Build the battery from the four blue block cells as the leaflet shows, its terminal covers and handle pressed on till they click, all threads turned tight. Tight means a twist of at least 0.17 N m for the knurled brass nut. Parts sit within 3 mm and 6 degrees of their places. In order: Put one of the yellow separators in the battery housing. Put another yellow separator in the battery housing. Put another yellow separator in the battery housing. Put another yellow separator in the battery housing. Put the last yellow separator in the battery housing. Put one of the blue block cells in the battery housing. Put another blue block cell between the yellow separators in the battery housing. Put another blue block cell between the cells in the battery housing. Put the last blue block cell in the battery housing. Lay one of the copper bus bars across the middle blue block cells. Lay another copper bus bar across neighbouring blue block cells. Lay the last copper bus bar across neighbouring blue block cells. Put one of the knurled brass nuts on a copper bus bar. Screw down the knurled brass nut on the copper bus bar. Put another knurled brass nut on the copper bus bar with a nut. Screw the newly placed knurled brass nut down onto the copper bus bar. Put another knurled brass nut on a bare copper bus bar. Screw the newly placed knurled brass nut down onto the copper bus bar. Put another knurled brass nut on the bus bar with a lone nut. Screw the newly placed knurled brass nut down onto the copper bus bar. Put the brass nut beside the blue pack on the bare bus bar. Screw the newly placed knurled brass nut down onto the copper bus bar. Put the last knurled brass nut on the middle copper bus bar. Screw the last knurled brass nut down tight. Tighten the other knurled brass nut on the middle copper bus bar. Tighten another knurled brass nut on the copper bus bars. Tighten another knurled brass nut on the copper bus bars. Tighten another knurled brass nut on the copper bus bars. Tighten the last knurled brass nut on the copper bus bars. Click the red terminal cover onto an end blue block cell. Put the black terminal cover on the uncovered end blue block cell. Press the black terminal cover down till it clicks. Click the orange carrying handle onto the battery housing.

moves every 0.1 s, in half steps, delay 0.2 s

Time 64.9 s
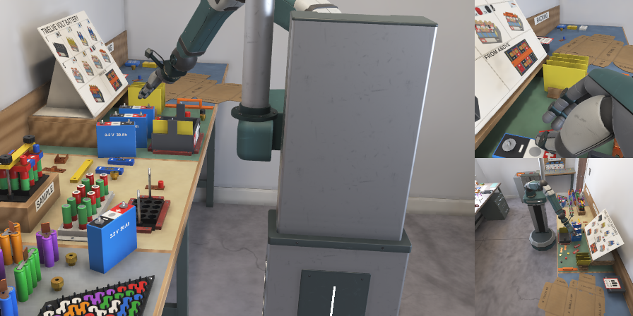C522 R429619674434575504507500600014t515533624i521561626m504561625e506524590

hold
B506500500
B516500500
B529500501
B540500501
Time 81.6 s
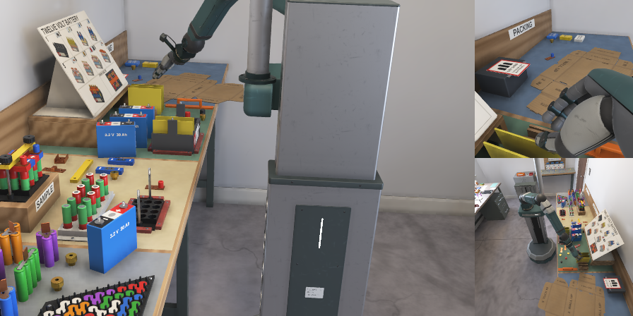C522 R432619742433574503506501600013t515533624i521561626m504561625e509524658

hold
hold
hold
hold
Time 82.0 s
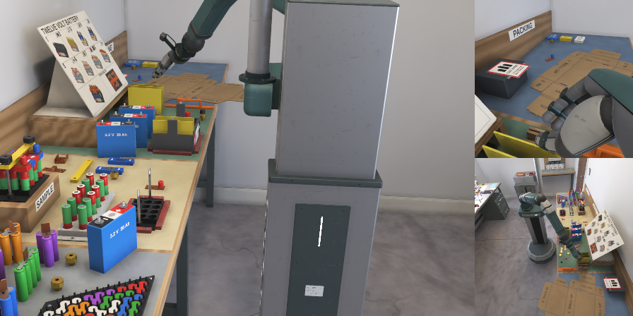C522 R432619743433574504506500600013t515533624i521561626m504561625e509524660

hold
R503520497
R504542496
R504548496
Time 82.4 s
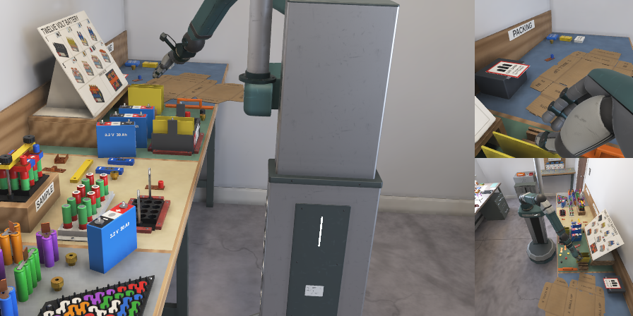C522 R432619743433574504506500600013t515533624i521561626m504561625e509524660

R501542496
R501534499
R500526500
R501516501
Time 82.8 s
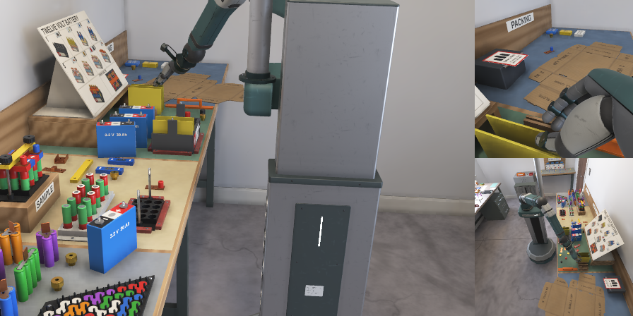C522 R432628742433574503506501600013t515533624i521561626m504561625e508530661

hold
hold
hold
Rt500505500i500494499m500495500
hold
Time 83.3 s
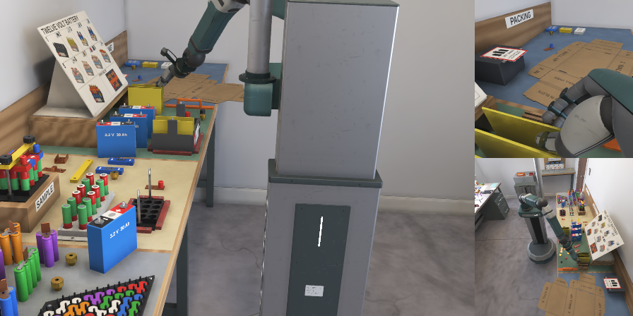C522 R432631742433574504506501600013t515533624i521561626m504561625e508533662

Rt500505500i500494500m500495500
Rt500504500i500496500m500495500
Rt500504500i500495500m500495500
Rt500500499i500498500m500499500
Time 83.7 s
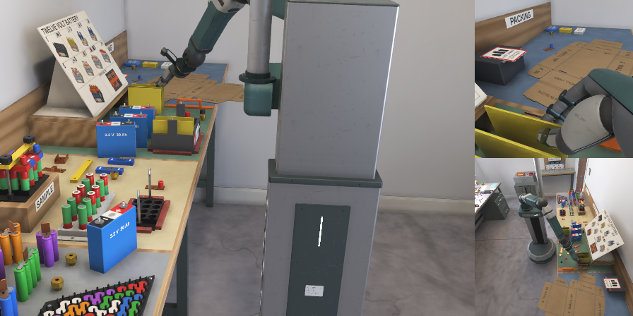C522 R432631742433574504506501600003t515538624i521555625m504555625e508533662

Rt501507497i499496498m500499498
Rt501514494i499492496m500497497
Rt502518493i499490495m500495497
hold
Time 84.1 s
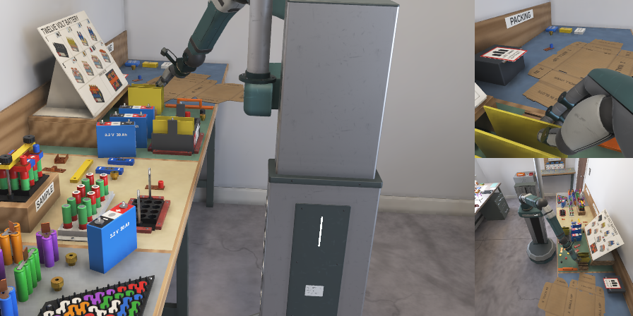C522 R432631742433574504506501600000t515538624i521553625m504554625e508533662

Rt502516494
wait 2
R500484500
R500464500
R499444499
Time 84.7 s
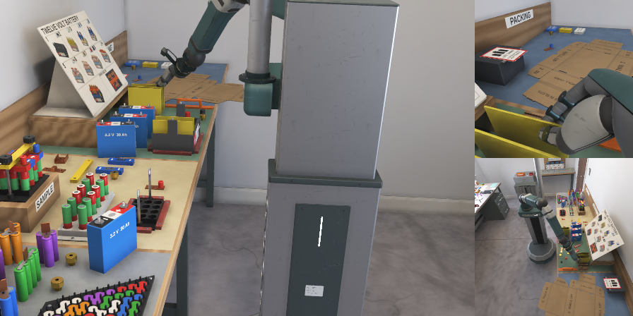C522 R432631743433574504506501600000t515540623i521553625m504553625e508533662

R500432497
R500412497
R505400491
R524408468
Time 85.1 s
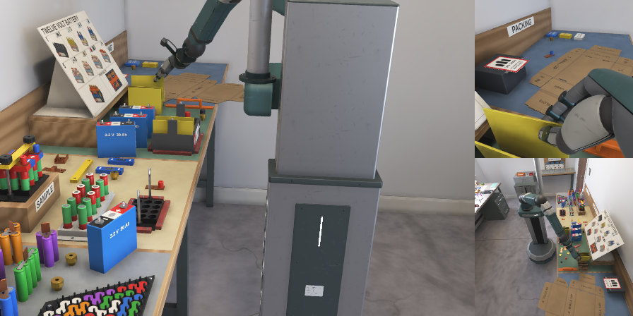C522 R432621742433574504506500600000t515540623i521553625m504553624e509525660

R545430440
R561460417
R569486406
R570500401
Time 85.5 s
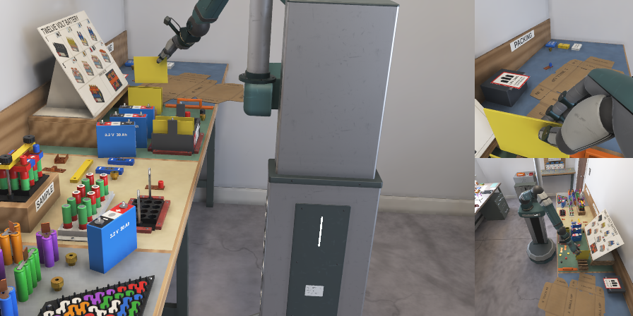C522 R437603736433574504506500600000t515540623i521553625m504553624e514507654

R571502400
R573502401
R572502405499500499500
R562502416
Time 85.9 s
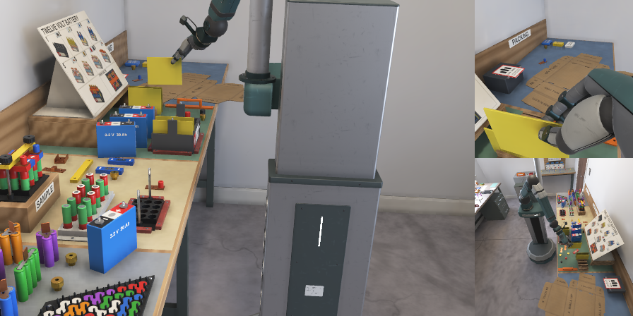C522 R452601717433574504506500600000t515540623i521553625m504553624e521493645

R553502429
R539502446
R527502462
R513502480
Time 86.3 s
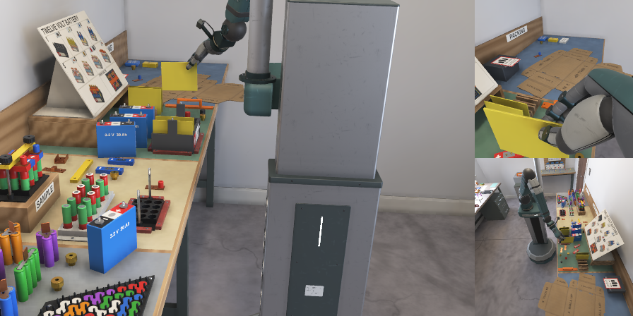C522 R466601700433574504506500600000t515540623i521553625m504553624e527485638

hold
hold
hold
R501500514501502501500
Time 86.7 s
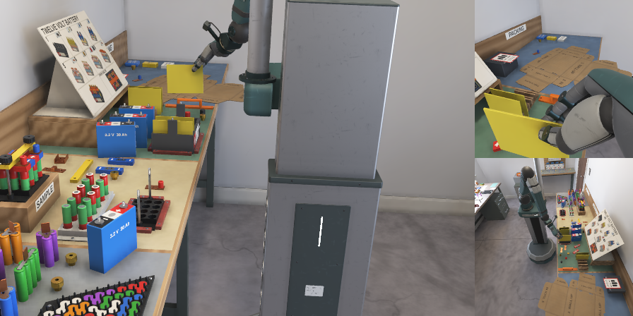C522 R470601695433574503506501600000t515540623i521553625m504553624e528483636

R501500528504504504500
R501500537506506505500
R503500535506506505500
R504500523
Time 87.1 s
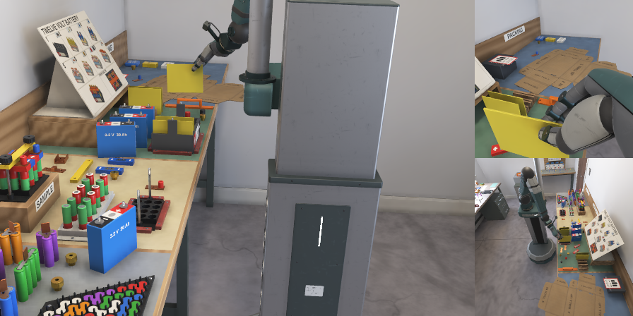C522 R470601697433574505507499600000t515540623i521553625m504553624e528484638

hold
R501500501
hold
B499500500
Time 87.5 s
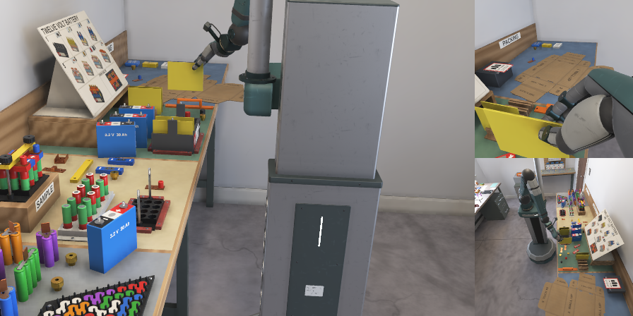C522 R470601702431572509510497599000t515540623i521553625m504553624e527486640

Rt501515495i499489496 B492500500
B479500500
B463500500
B451500500
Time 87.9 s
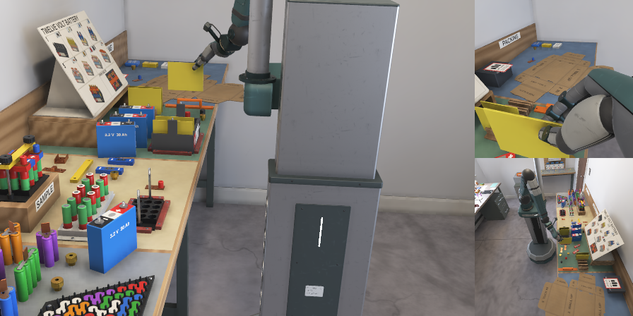C522 R470602702431572509510497599000t515540623i521553625m504553625e527486639

B443500500
B440500500
B441500500
B447500501
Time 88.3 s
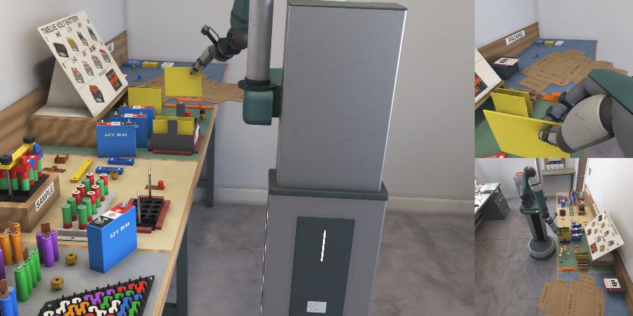C522 R469601683431572509510497599000t515540624i521553625m504554625e526486621

B457500501
B471500500
B486500500
hold
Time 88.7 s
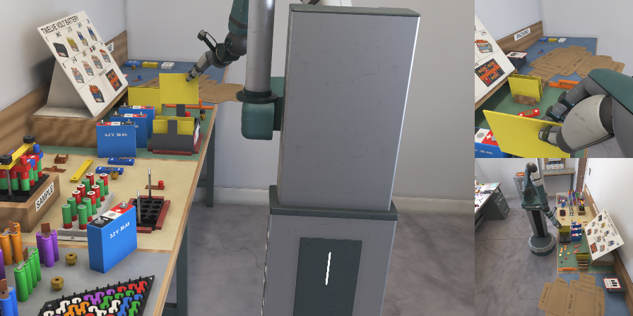C522 R468601660431572509510497599000t515540624i521553625m504554625e525486598

hold
hold
hold
hold
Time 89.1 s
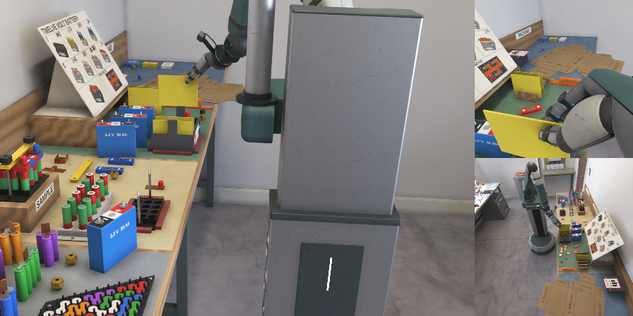C522 R468601657431572509510497599000t515540624i521553625m504554625e525486595

hold
R500518503
R499536501500500503500
R497552503500502503500
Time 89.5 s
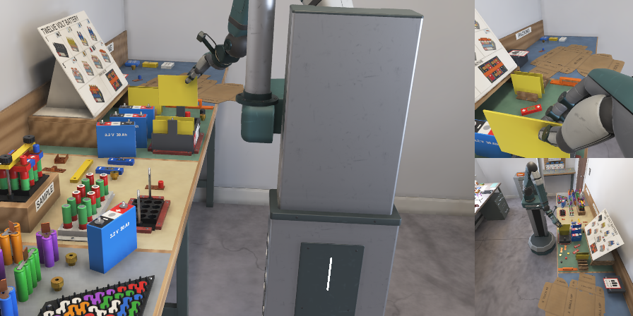C522 R468601657431572509510497599000t515540624i521553625m504554625e525486595

R499558504500502503500
R499552504500502503500
R500536503
R500520500
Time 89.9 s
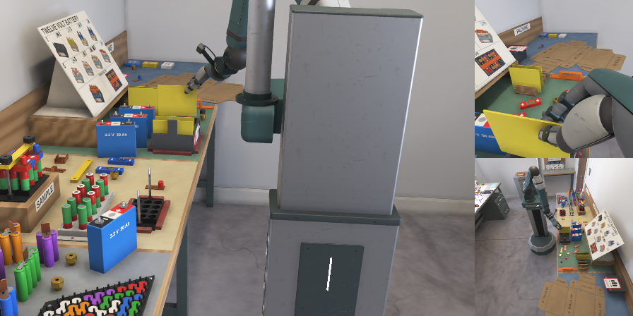C522 R467611658430571509511497599000t515540624i521553625m504554625e520493601

hold
hold
hold
R500504500
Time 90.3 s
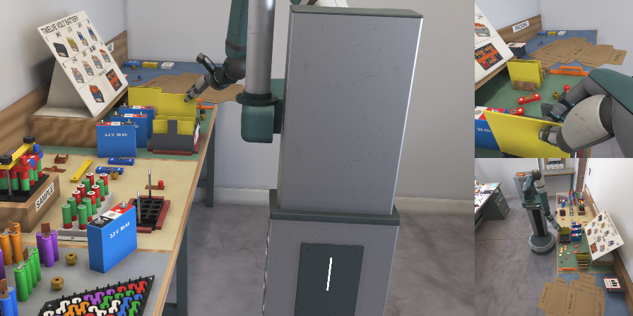C522 R467616658429570510511497599000t515540624i521553625m504554625e518498604

R500510500
R500512500
R500512500
hold
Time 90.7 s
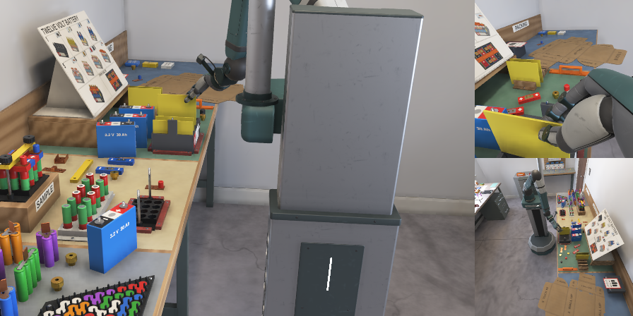C522 R467617658430570510511497599000t515540624i521553625m504554625e517499605

hold
hold
R501520499
R500540500
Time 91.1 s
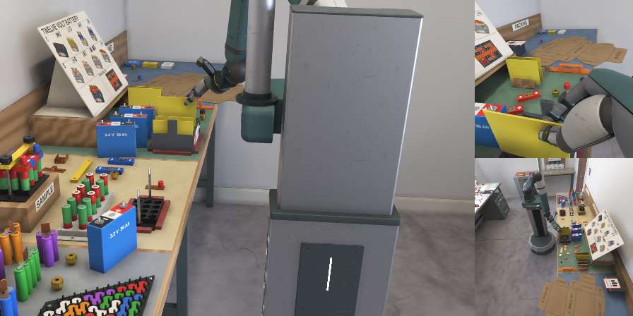C522 R467619658430570510511497599000t515540624i521553625m504554625e517500606

R500552500
R500550500
R501540499
R501526501
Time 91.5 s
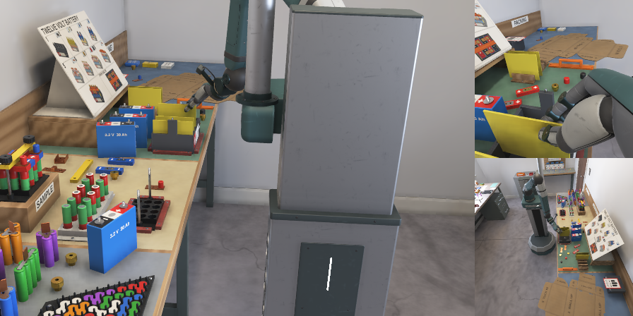C522 R467626658430570510511497599000t515540624i521553625m504554625e514506609

R501512501
hold
R501502499
hold
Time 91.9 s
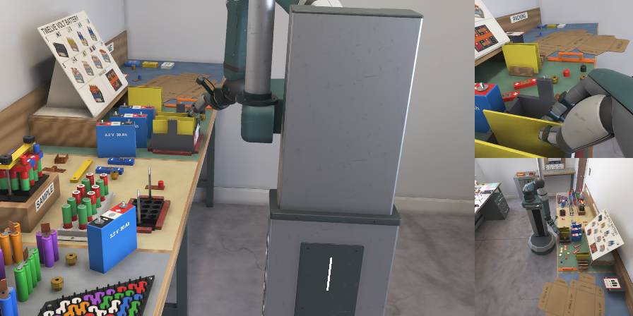C522 R467632658429570510511497599000t515540624i521553625m504553625e513511612

Rt500512496i499491496m501497499
Rt500504499i500497499m500499500
Rt500499500i500501500m500501500
Rt500497500i500503500m499503500
Rt500495500i500505500m500505500
Rt500494500i500507500m500506500
Rt500496500
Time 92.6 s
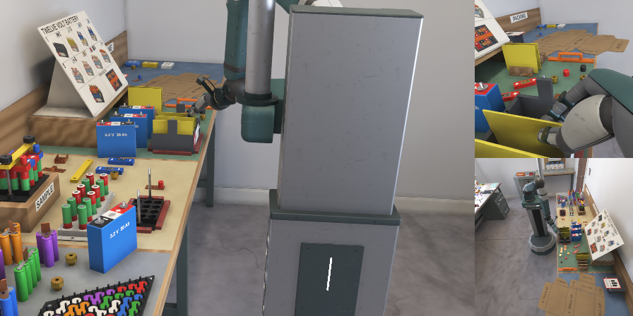C522 R467632658429570510511497599002t515538624i521554625m504555625e513511612

Ri500503500m500502500
hold
hold
R500480500
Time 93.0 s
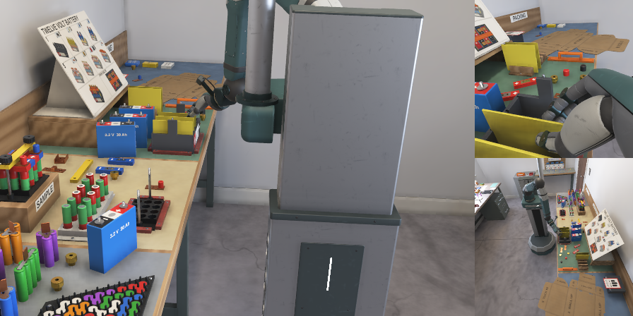C522 R467632658430570510511497599013t515533624i521561625m504561625e513511612

R499458501
R495432506
R485420516
R459440544499498499500
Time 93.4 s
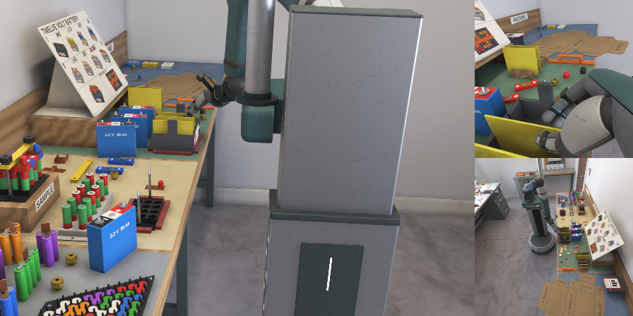C522 R467628658430570510511497599013t515533624i521561625m504561625e514508610

R432470573497496497500
R417496589498496496500
R414504592498496496500
R415508591497496497500
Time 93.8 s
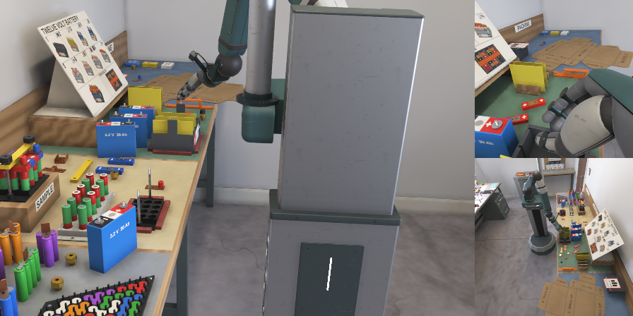C522 R459616667430571508510498599013t515533624i521561625m504561625e516501606

R418508588497498497500
R428510580498498496500
R437508570500498497500
R454506553
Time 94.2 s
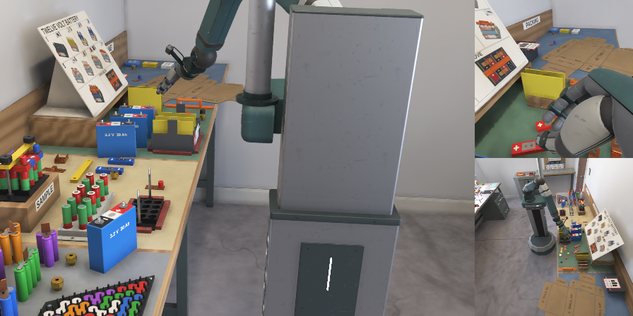C522 R441617685432573505507500600013t515533624i521561625m504561625e510512611

R469504536500500500500
R485502519
R496500507500500500500
hold
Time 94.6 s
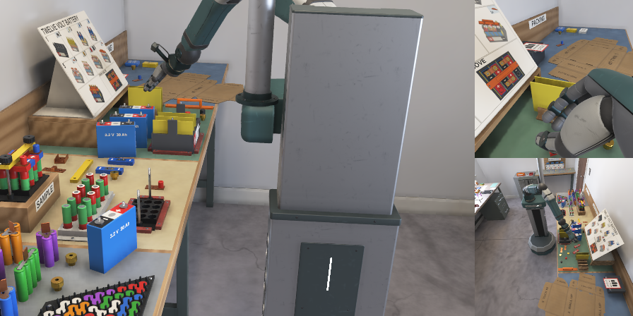C522 R431619695433574503506501600013t515533624i521561625m504561625e507523614

hold
B501500500
B509500500
B522500500
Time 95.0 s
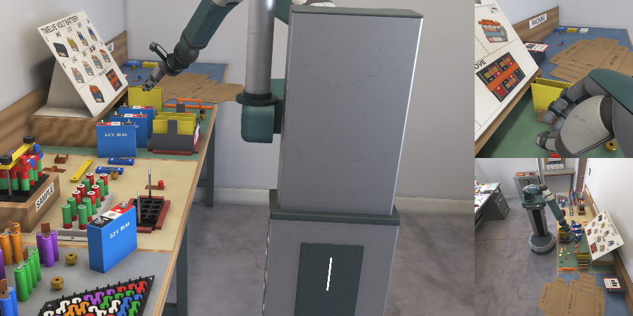C522 R429619697433574503506501600013t515533624i521561625m504561625e507524614

B538500500
B550500500
B557500500
B558500500
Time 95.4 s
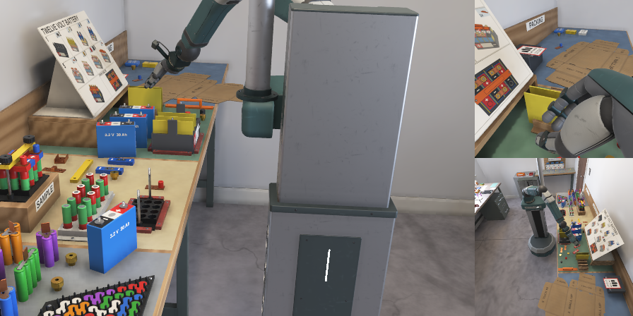C522 R430619708433574503506501600013t515533624i521561625m504561625e507524623

B554500500
B544500500
B531500501
B516500501
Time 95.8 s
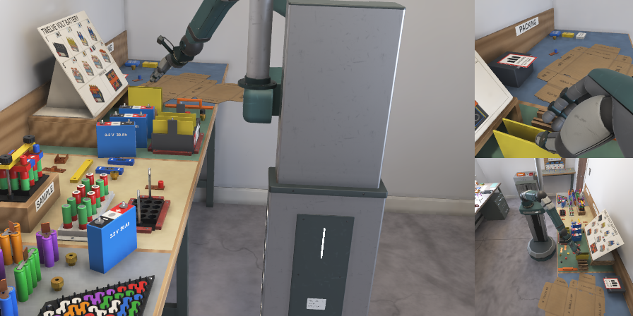C522 R431619732433574503506501600013t515533624i521561625m504561625e508524646

hold
hold
hold
hold
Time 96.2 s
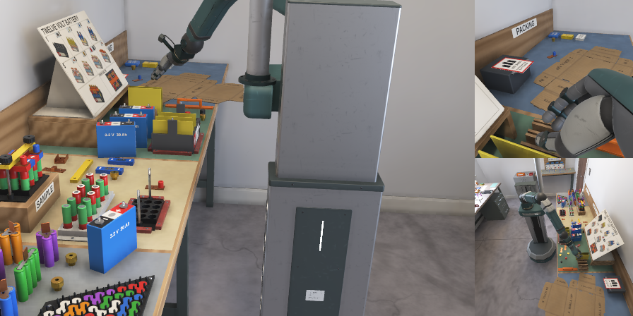C522 R431619737433574503506501600013t515533624i521561625m504561625e509524655

R504522496
R505540488
R504548490499500501500
R501544496
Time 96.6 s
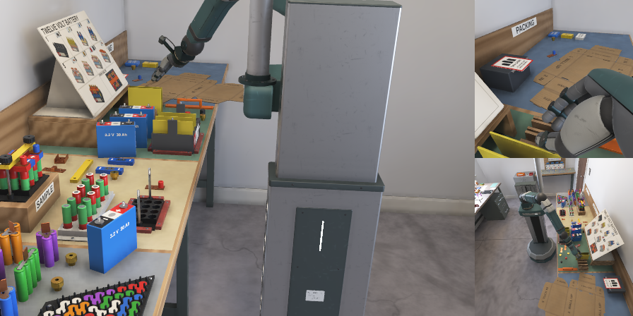C522 R432622736433574503506501600013t515533624i521561625m504561625e508525655

R501536499
R501528499
R501514499501500501500
hold
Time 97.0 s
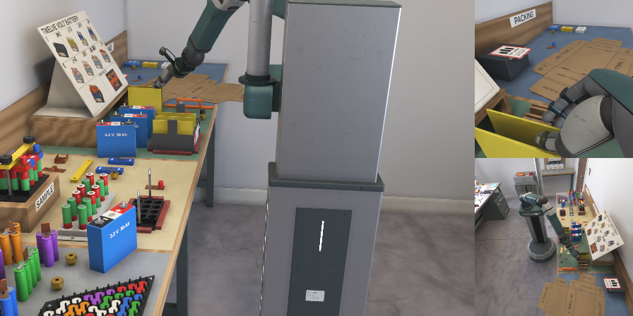C522 R432630735433574503506501600013t515533624i521561625m504561625e507531656

R501500501
hold
Rt500505500i500495500m500496500
hold
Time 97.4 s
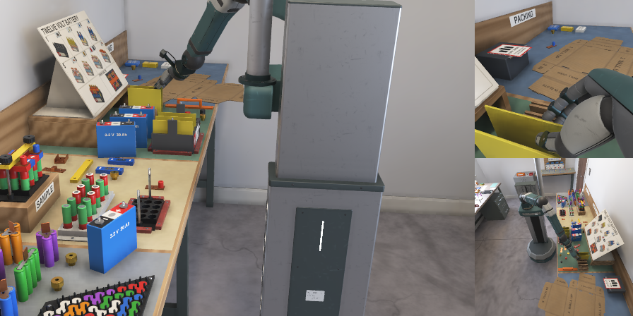C522 R432631735433574503506501600013t515533624i521561625m504561625e507532656

Ri500495500m500495500
Rt500504500i500494500m500495500
Rt500504500i500495500m500495500
Rt500504500i500495499m500495500
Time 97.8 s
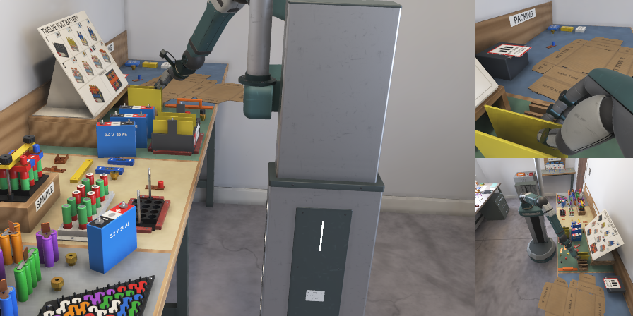C522 R432631735433574503506501600003t515538624i521556626m504556625e507532656

Rt500505498i499496498m501499499
Rt501513495i499492497m501498498
Rt502519492i499489495m501496497
Rt502517493
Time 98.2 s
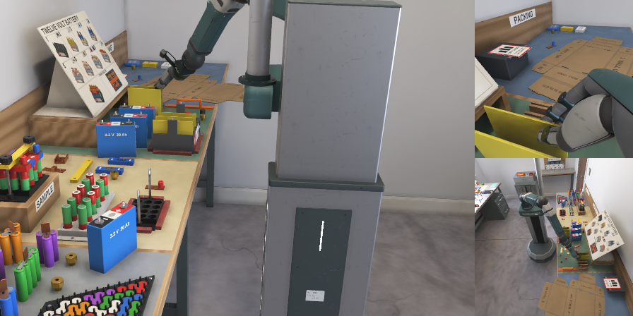C522 R432631735433574503506501600000t515539625i521553625m504553625e507532656

Rt502517493i499487494m500494497
Ri498488495
hold
R500496500
R499482499
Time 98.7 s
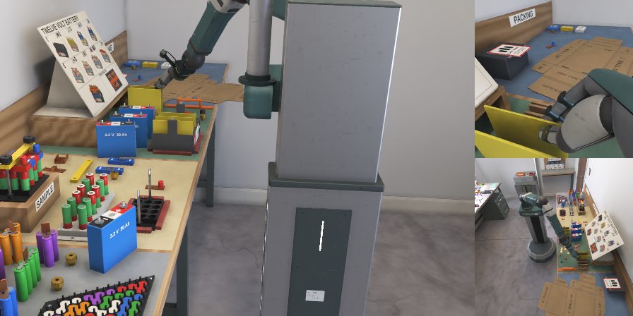C522 R432631735433574503506501600000t516540624i522553625m504553625e507532656

R499466499
R501448499
R501434499
R501412499
